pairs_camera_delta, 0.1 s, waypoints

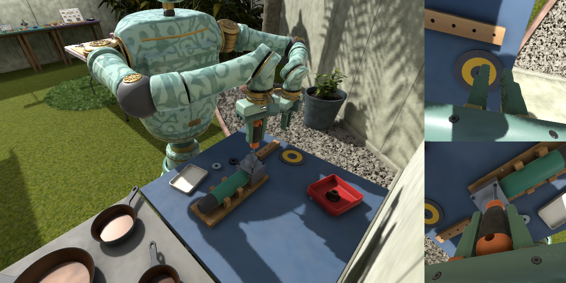R 126 -14 642, 4 80 59, -90 29 -32, 30. L 291 -65 872, 5 81 58, 73 -42 53, 16. Base. Camera 585, -5 -81 -58

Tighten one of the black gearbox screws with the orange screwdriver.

R: position x=+0 y=+1 z=+0 rotation rx=-1.4 ry=-23.1 rz=-16.6 grip=-30 | L: position x=+0 y=+0 z=+0 rotation rx=+0.5 ry=+0.1 rz=+0.3 | base forward=+0 left=+0 turn_left=+0.0
